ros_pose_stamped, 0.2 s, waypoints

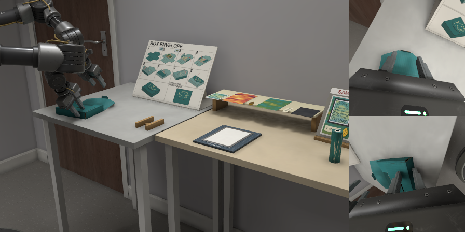R 510 29 35, 44 33 -84, -67 -50 -55, 30. L 641 191 101, 49 37 -79, 60 -80 0, 52. Base. Camera 220 -1683 576, 37 87 -33, 91 -41 -3
right_pose: {position: {x: 0.5101, y: 0.0288, z: 0.0346}, orientation: {x: -0.856, y: 0.431, z: -0.127, w: 0.256}}
right_gripper: {position: 0.0303}
left_pose: {position: {x: 0.6407, y: 0.1911, z: 0.1008}, orientation: {x: -0.897, y: -0.299, z: -0.309, w: 0.102}}
left_gripper: {position: 0.0522}
base: {forward: 0.0000, left: 0.0000, turn_left: 0.000}

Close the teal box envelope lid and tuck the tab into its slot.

right_pose: {position: {x: 0.5103, y: 0.0288, z: 0.0336}, orientation: {x: -0.857, y: 0.431, z: -0.126, w: 0.254}}
right_gripper: {position: 0.0300}
left_pose: {position: {x: 0.6571, y: 0.2005, z: 0.0929}, orientation: {x: -0.916, y: -0.305, z: -0.251, w: 0.071}}
left_gripper: {position: 0.0122}
base: {forward: -0.0001, left: 0.0000, turn_left: 0.000}
